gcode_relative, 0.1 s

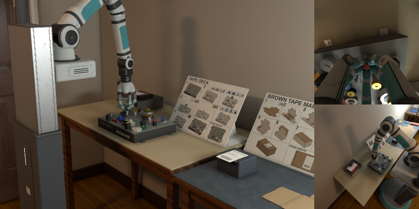R 453 79 888, 0 0 -100, 43 -90 0, 14, tips 0 -15 147, 14 -4 146, 8 12 146, -9 12 147, -15 -5 147. Base. Camera -733 -1685 1484, 60 75 -26, 78 -62 0

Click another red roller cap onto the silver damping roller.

G91 G1 X0.0 Y0.0 Z0.0 A0.0 B0.0 C0.0 S15.2
M100 (thumb) 0.0 -1.0 -0.4
M100 (ring) -1.2 1.0 -0.5
M100 (little) -1.2 -0.3 -0.4
